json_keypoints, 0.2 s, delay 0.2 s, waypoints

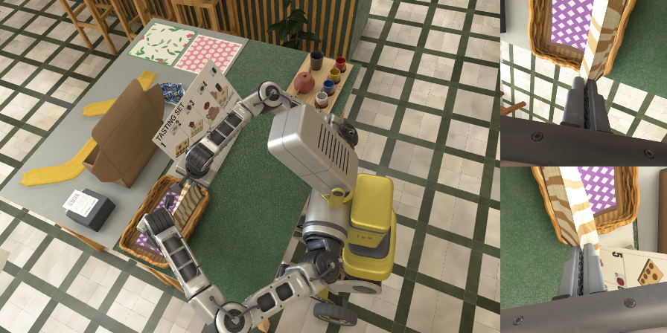R 488 45 212, 36 -6 -93, 92 -16 37, 3. L 524 246 210, 36 -6 -93, -92 17 -36, 2. Base. Camera 75 499 1186, 21 -48 -85, -96 -26 -10
{"right": {"points": [444.4, 52.2, 323.4, 477.4, 46.3, 207.6, 498.0, 42.7, 215.8]}, "left": {"points": [481.1, 253.6, 322.2, 513.8, 248.3, 206.3, 534.3, 244.5, 214.4]}, "base": [0.0, 0.0, 0.000]}

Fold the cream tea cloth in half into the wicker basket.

{"right": {"points": [492.5, 42.3, 318.7, 534.9, 34.1, 206.3, 552.6, 30.8, 215.0]}, "left": {"points": [527.8, 246.0, 318.3, 570.7, 239.4, 205.9, 588.4, 236.1, 214.7]}, "base": [0.1, 0.0, -0.001]}
